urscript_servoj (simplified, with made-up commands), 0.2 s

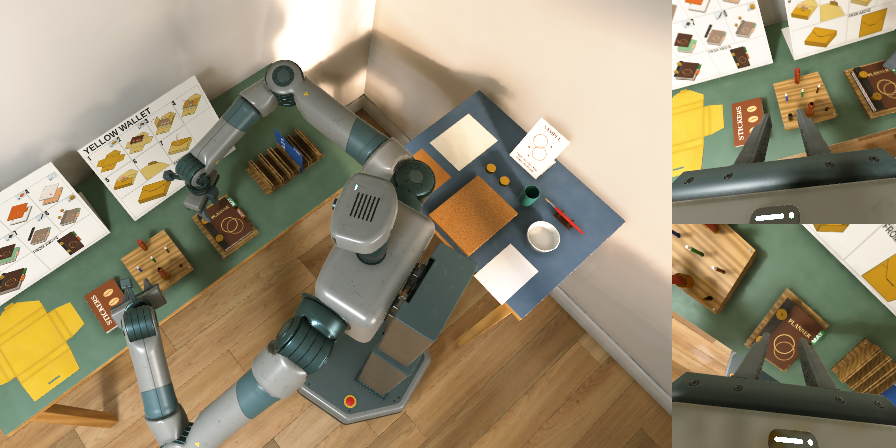R joints 97 12 -106 95 -85 75 67, 584 21 130, 1 0 -100, 24 -97 0, 50. L joints 23 54 -9 130 -120 85 16, 579 337 186, 58 -27 -77, -42 -91 0, 44. Torso joints 696. Base. Camera -71 398 1628, 19 -34 -92, -84 -54 3
right: servoj([1.6909, 0.2094, -1.8443, 1.6495, -1.4787, 1.3128, 1.1746])
right: rq_move(156)
left: servoj([0.4014, 0.9443, -0.1543, 2.2616, -2.0870, 1.4897, 0.2856])
left: rq_move(167)
set_torso([0.696])
set_base([0.000, 0.000, 0.0000])

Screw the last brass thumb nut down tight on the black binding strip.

right: servoj([1.7595, 0.2602, -1.8188, 1.7641, -1.4269, 1.3461, 1.2263])
left: servoj([0.4041, 0.9444, -0.1552, 2.2602, -2.0864, 1.4913, 0.2857])
set_base([0.000, 0.000, 0.0001])
